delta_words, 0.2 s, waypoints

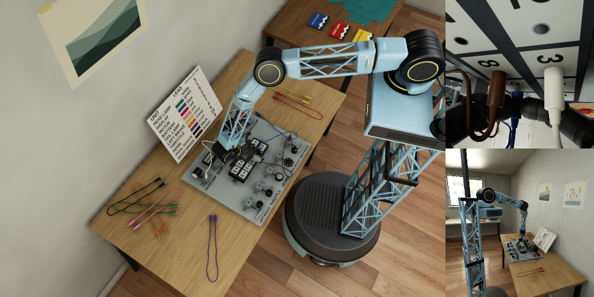R 182 1597 973, 62 67 41, -59 5 81, 5, tips 0 -18 159, 30 100 174, 0 10 160, -30 100 174. Base. Camera 1657, 0 85 53, 100 0 0

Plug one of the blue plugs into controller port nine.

R right 3 up 5 away 3 tipnear 3 tipleft 7 open 12t500496498i500522485m500510500r500518488 B500500500
